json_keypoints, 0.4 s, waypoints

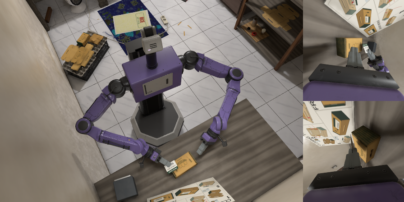R 572 -132 103, 70 59 -41, -47 -5 -88, 0. L 584 64 126, 37 -73 -57, -6 -64 77, 0. Base. Camera 816 -237 1480, -43 11 -89, 38 92 -7
{"right": {"points": [488.0, -202.5, 152.2, 576.5, -131.6, 111.6, 566.9, -132.7, 93.7]}, "left": {"points": [539.4, 151.5, 195.2, 583.4, 57.6, 133.9, 584.6, 70.4, 118.5]}, "base": [0.0, 0.0, 0.000]}

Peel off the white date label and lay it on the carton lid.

{"right": {"points": [503.7, -150.4, 149.5, 588.1, -76.2, 106.1, 578.2, -77.8, 88.8]}, "left": {"points": [539.6, 151.6, 195.0, 583.5, 57.7, 133.7, 584.8, 70.5, 118.4]}}
